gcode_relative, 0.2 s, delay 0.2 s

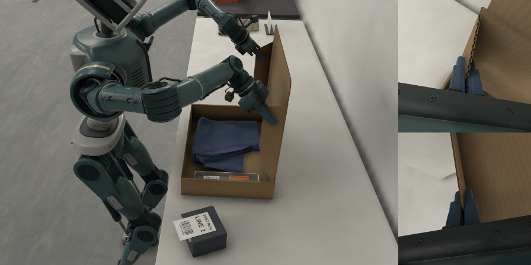R 578 -218 1131, 67 -24 -71, 33 94 0, 3. L 570 207 1136, 67 25 -70, 36 -93 1, 3. Base. Camera 409 -1174 1811, -5 79 -61, 100 7 1

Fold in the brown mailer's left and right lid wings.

T1 G91 G1 X0.0 Y0.0 Z0.0 A0.0 B0.0 C-0.2 S3.9
T2 G91 G1 X0.0 Y0.0 Z0.0 A0.0 B0.0 C0.0 S3.9
